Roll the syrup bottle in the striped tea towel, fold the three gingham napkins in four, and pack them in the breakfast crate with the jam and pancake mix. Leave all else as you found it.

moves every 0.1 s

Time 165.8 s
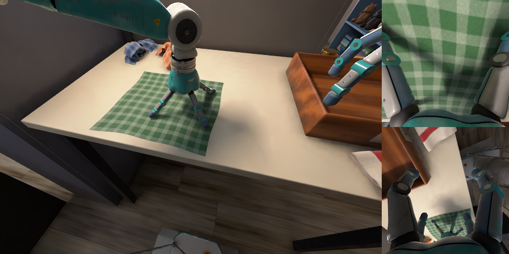C549 R568531295500600500402500482118t500434623i566500623m500566623r435500623e627486253 L501577336500600500586500551126t500605599i605500599m500395599r395500599e438496310 E514549

L521500495
L521500495
L520500495i503500495
L520500495r497500495
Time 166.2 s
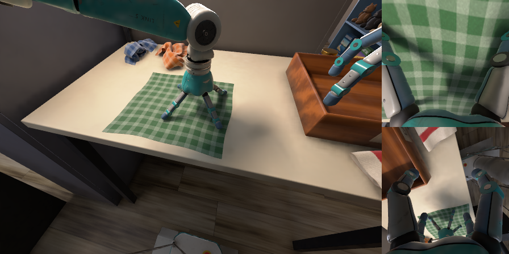C549 R568531295500600500402500482118t500434623i566500623m500566623r435500623e627486253 L510577334500600500586500551126t500605599i605500599m500395599r395500599e447496309 E514549

L520500495
L521500495m500497495
L520500495
L518500495
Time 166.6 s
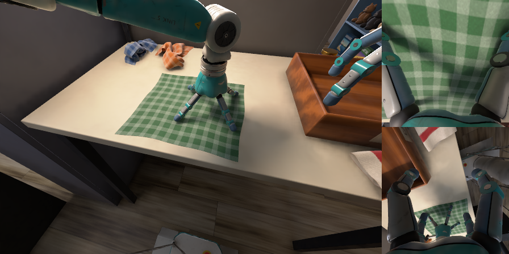C549 R568531295500600500402500482118t500434623i566500623m500566623r435500623e627486253 L519577332500600500586500551126t500605599i605500599m500395599r395500599e455497307 E514549

L516500495
L514500496
L512500496m500496495
L511500496r497500495
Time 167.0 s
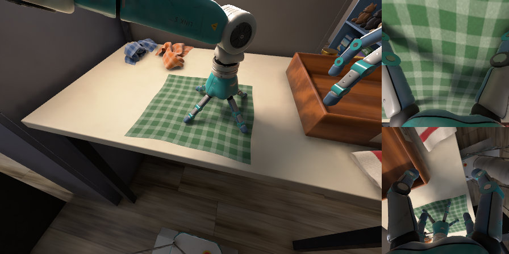C549 R568531295500600500402500482118t500434623i566500623m500566623r435500623e627486253 L525577331500600500586500551126t500605599i605500599m500395599r395500599e462497304 E514549

L508500497
L506500498r498500497
L504500499m500496494r499500499
Lt500500499i504500495m500496493
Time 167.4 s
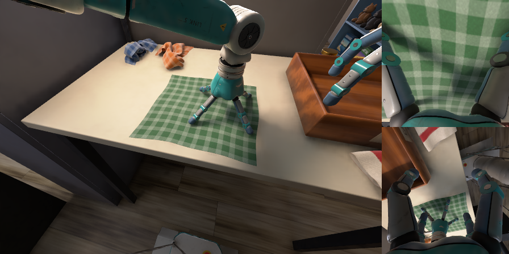C549 R568531295500600500402500482118t500434623i566500623m500566623r435500623e627486253 L527577330500600500586500551126t500605599i605500599m500395600r395500599e465497303 E514549

Lm500496493
Li504500494m500497496
Lm500499498r498500497
Lt500503497m500499499
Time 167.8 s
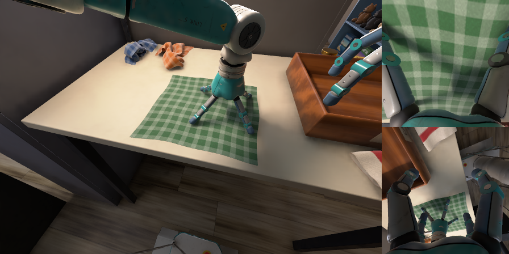C549 R568531295500600500402500482118t500434623i566500623m500566623r435500623e627486253 L528576330501600501586499551126t500603601i605500599m500395599r396500600e465496303 E514549

L499501498t500503496i502500497r498500497
L500501495t500503496i501500499r498500498
L501501493500499500500t500502498r498500497
L502500491t500500499i501500499
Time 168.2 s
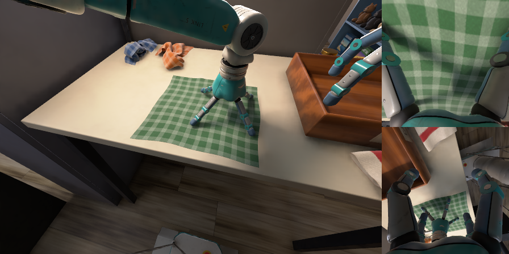C549 R568531295500600500402500482118t500434623i566500623m500566623r435500623e627486253 L528576328500600500586500552126t500604600i604500600m500396600r396500600e465497303 E514549

L502500490m500498497
L502501489
L502501489t500503496m500499498r498500498
L502500489500499500500r498500498
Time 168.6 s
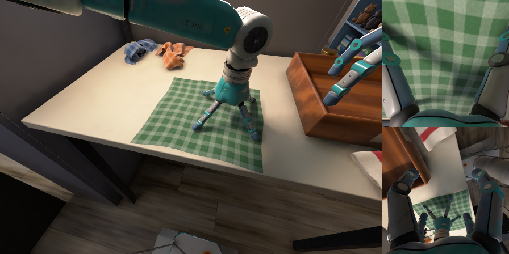C549 R568531295500600500402500482118t500434623i566500623m500566623r435500623e627486253 L530576324500600500585499552126t500604601i604500600m500396600r396500600e464497303 E514549

L502501488t500503496i502500497r498500497
L502500489t500502498m500498498
L503500489500499500500t500501499i502500497r497500496
L502500491500499500500
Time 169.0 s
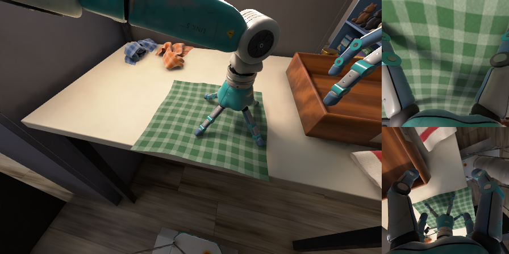C549 R568531295500600500402500482118t500434623i566500623m500566623r435500623e627486253 L531576320500600500585500553126t500604600i604500600m500396600r396500600e464497303 E514549

L502500492t500501499m500498497
L501500494i503500496m500497496r498500498
Lt500501498r499500498
Lr499500498
L499500499i501500498m500498498r498500498
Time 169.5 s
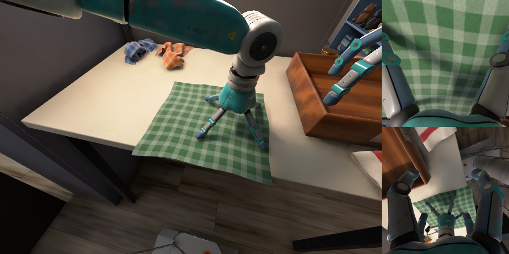C549 R568531295500600500402500482118t500434623i566500623m500566623r435500623e627486253 L531576318500600500585500553126t500604600i604500600m500396600r396500600e464497303 E514549

Lt500501499
L499499499m500498497r498500497
L500496499i502500497m500497496
L500491500
L500484500m500499498r498500498
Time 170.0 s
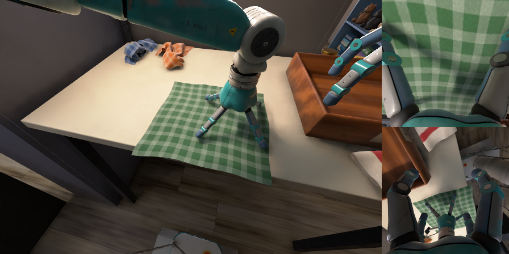C549 R568531295500600500402500482118t500434623i566500623m500566623r435500623e627486253 L531574318500600500585500553126t500604600i603500601m500396600r397500601e464497303 E514549

L499480500500499500500i502500498m500499499
L498478499501498500500
L496477498501496499500
L491476497502493499500
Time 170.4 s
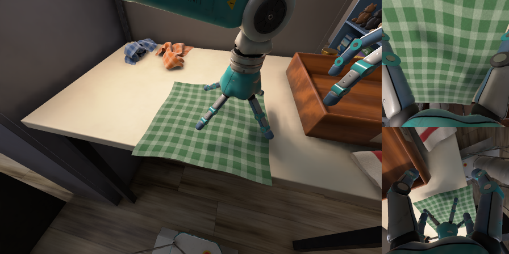C549 R568531295500600500402500482118t500434623i566500623m500566623r435500623e627486253 L530565318501600501582498557126t500604600i604500600m500396601r396500600e460492307 E514549

L484476495503491499500
L477477494504490499500
L471479493504490499500
L467481491503490499500
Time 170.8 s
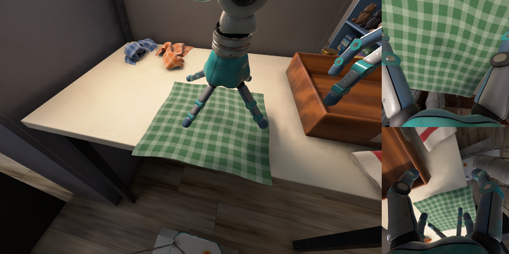C549 R568531295500600500402500482118t500434623i566500623m500566623r435500623e627486253 L519556316502600508573493568126t500604600i604500600m500396600r396500600e449488312 E514549

L466483490503490498500
L466486490503490498500
L467490489503490499500
L469494489503489499500
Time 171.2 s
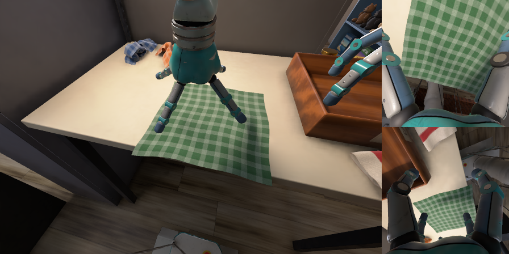C549 R568531295500600500402500482118t500434623i566500623m500566623r435500623e627486253 L505551312504599513561488578126t500605599i604500600m500396600r396500600e433485314 E514549

L472497489504489498500
L474499488504489497500
L474499487504488497500
L475500486504488497500
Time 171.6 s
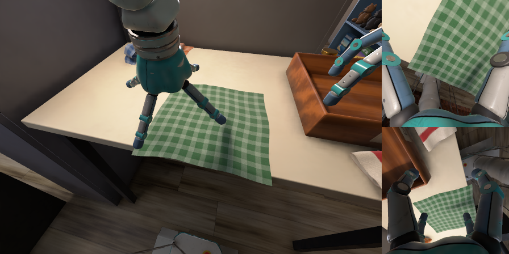C549 R568531295500600500402500482118t500434623i566500623m500566623r435500623e627486253 L494551307506598519546480587126t500605599i604500600m500396600r396500600e422487313 E514549

L475500485505489496500
L476501485505489497500
L478501486504490497500
L482501487503491497500
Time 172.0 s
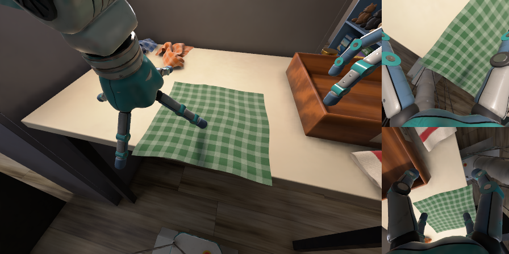C549 R568531295500600500402500482118t500434623i566500623m500566623r435500623e627486253 L484552302508596527530472591126t500605599i604500600m500396600r396500600e412490310 E514549

L485501489503493498500
L489501492502495499500
L493500495502496499500
L496499497
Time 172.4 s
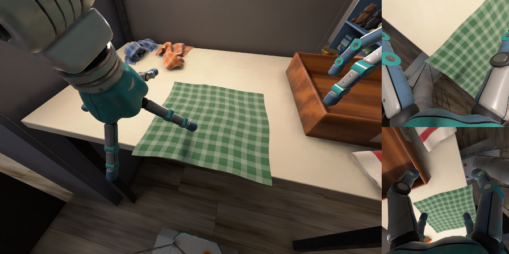C549 R568531295500600500402500482118t500434623i566500623m500566623r435500623e627486253 L480552299508595530523469592126t500605599i604500600m500396600r396500600e408492307 E514549

hold
L500499499
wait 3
Lt500499502i501500499m500501501r499500499
Lt500491510i498500502m500508509r502500502
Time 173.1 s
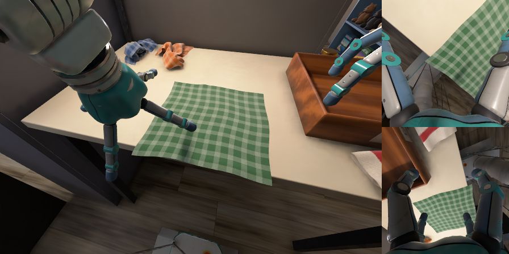C549 R568531295500600500402500482118t500434623i566500623m500566623r435500623e627486253 L480552299508595530523469592126t500603601i604500601m500397601r396500601e408492307 E514549

Lt500480518i495500505m500520517r505500505
Lt500473520i494500506m500527519r506500506
Lt500476515i496500504m500523515r504500504
Lm500514507
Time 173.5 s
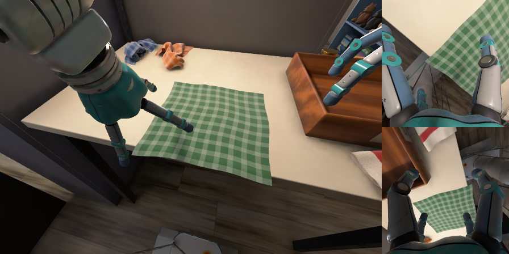C549 R568531295500600500402500482118t500434623i566500623m500566623r435500623e627486253 L480552299508595530523469592126t500576622i598500607m500426624r402500607e408492307 E514549

Lm500505501
Lm500499499
Lm500497497
Ri502500499m500501500r497500500 Lm500496497
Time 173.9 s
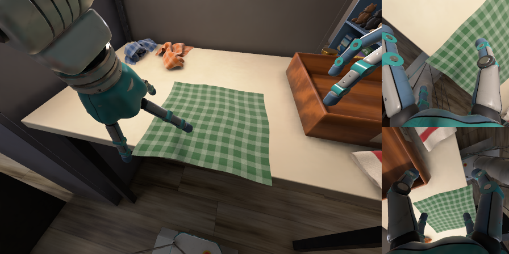C549 R568531295500600500402500482118t500434623i566500623m500566623r435500623e627486253 L480552299508595530523469592126t500573623i597500608m500430626r404500608e408492307 E514549

Rt500498500i508500498m500503500r489500497
Rt500495500i522500492m500505500r482500494
Rt500494500i524500489m500506500r476500489
Ri519500490
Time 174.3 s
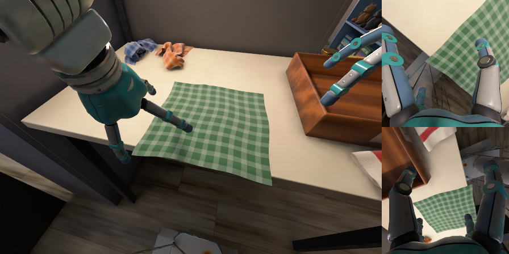C549 R568531295500600500402500482126t500429623i586500616m500572623r414500616e627486253 L480552299508595530523469592126t500573623i596500608m500427623r404500608e408492307 E514549

Ri510500493r488500492
Ri506500496r493500494
Ri504500497
Rt500501500i504500497m500499500 Lt500499500m500501500
R498499500501499500500t500509500m500491500 Lt500491500m500509500
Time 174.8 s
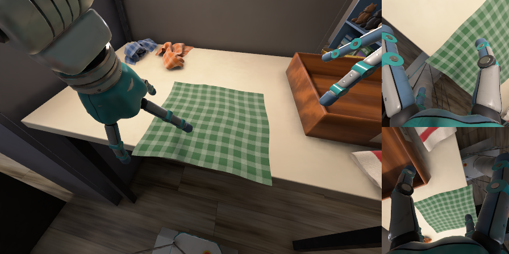C549 R568531295500600500402500482126t500428623i595500609m500572623r406500611e627486253 L480552299508595530523469592126t500572623i596500608m500428623r404500608e408492307 E514549

R496500500501498500500t500512500m500488500 L499500499t500488500m500512500
R493502500501496499500t500511500m500489500 Lt500489500m500511500
R490503500501495499500t500508499m500490499 L499501500t500492500m500511500
R488504500502493499500t500506500m500489500 L498501500t500494500m500511500
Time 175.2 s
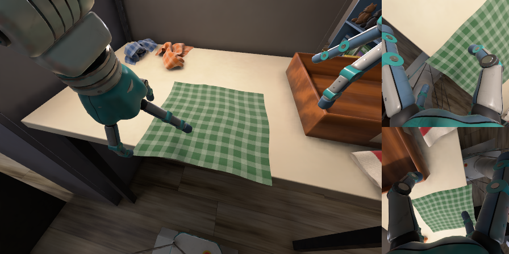C549 R565532295501600502403502476103t500442623i596500608m500558623r406500611e625486255 L480553299508595530523469592103t500558624i596500608m500442624r404500608e408492307 E514549

R486506500503492498500t500505500m500489500 L498502499t500495500m500511500
R483507499503491498500t500505500m500488500 L498502499501500500500t500495500m500511500
R481508499503489498500t500506500m500489500 L498503499t500494500m500511500
R481508499504488498500t500507500m500490500 L497504499t500493500m500510500
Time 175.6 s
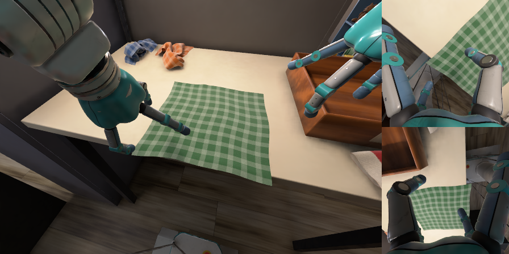C549 R558536295504600507408506461083t500448623i596500608m500545623r406500610e621488258 L479554299508595531523468592083t500552624i596500608m500455624r404500608e407493306 E514549

R481509499504488498500t500508500m500495500 L497504500t500492500m500504500
R482509498504488498500t500508500m500496500 L498503500501500500500t500492500m500504500
R483509497503488498500t500508500 L498503500t500492500
R485509497503488498500t500499499m500495499 L498503499t500502500m500506499
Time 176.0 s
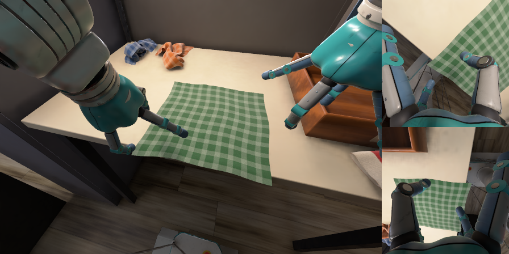C549 R550540295505599513417511446069t500458623i596500608m500540623r406500610e616491262 L478556299507595532523467592069t500542624i596500608m500460624r404500608e406494306 E514549

R486510497504488498500t500504499i497500502m500489498r500500499 L498503499501500499500t500492498i496500503m500517496r504500503
R487510496504487498500i499500500m500497500r498500498 L499504499t500496499i500500501m500505499r500500501
R489510495504487497500t500509499i498500502m500492499r499500499 L499504499t500487498i497500503m500511498r503500503
R491509494503488497500t500501501i502500498m500506501 L499503500t500501501i502500499m500491502r498500499
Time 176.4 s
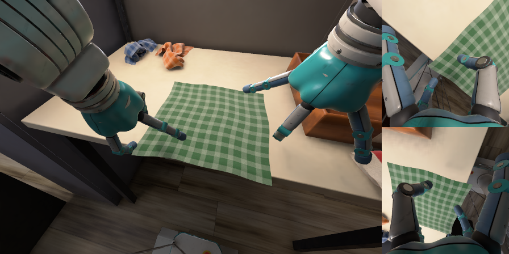C549 R545545294506598520429518432057t500462622i595500609m500533622r407500611e612493264 L478559299508594532523467592052t500535622i595500610m500470622r405500610e405495305 E514549

R492509493503488497500 L499503500501500500500
R492509492503488497500r497500497 L499503499t500505501
R492508491502488496500t500499500i502500498 L499504498
R492507491502488496500 L499504499
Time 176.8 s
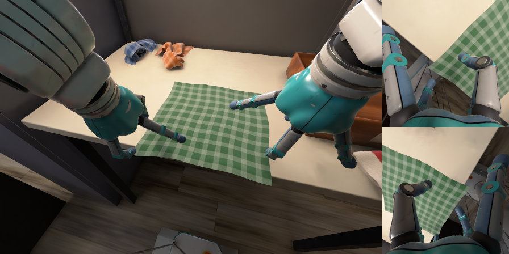C549 R542549291507597524443524421066t500460623i594500611m500539623r407500612e610494265 L477561299508594533523466591065t500540623i596500609m500461623r404500609e405496304 E514549

R493508490502488496500 L500504499
R493509490502488496500 L500503499
R493509490503488496500 L499503499
R494509491503488496500 L499504499
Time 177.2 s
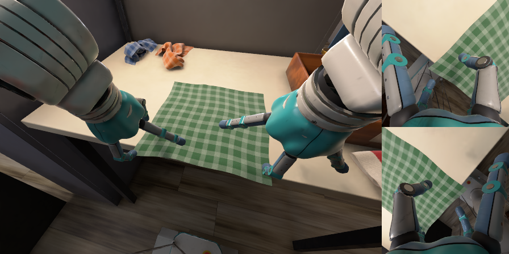C549 R539554287508595529460530414066t500460623i594500610m500539623r408500612e607495266 L477563299508594533523466591065t500540623i596500609m500461623r405500609e404498303 E514549

R496511491502488496500 L499504499
R497512493502489496500 L500503499
R498512495502491496500 L500503500
R499512497501493497500 L500502500
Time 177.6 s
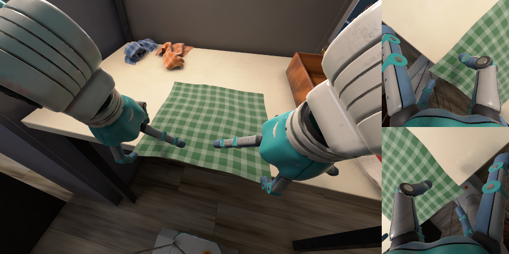C549 R538559284509594533475534410066t500460623i594500610m500539623r408500612e605497267 L477565299508594533523466591065t500540623i596500609m500461623r405500609e404499303 E514549

R499513498 L500502499
R500512498
R500509499 L500500499
R500506499
